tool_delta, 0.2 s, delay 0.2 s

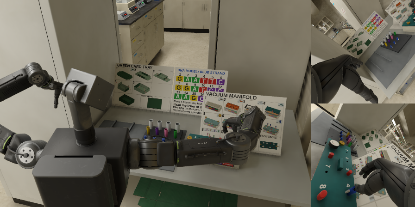R 330 840 1121, -8 99 12, -58 -15 80, 26, tips 12 20 105, 20 59 106, 5 59 106, -8 34 55, -18 33 50. L -446 606 1095, 0 100 0, -46 0 -89, 81, tips 13 10 103, 18 -89 104, 3 -90 105, -11 -90 102, -24 -88 86. Base. Camera 1780, -2 50 86, 100 4 0

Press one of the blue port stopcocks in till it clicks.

R501497516500500500501t500499500i500500500m501500500r500500499l500500500 L500501500 B500500500
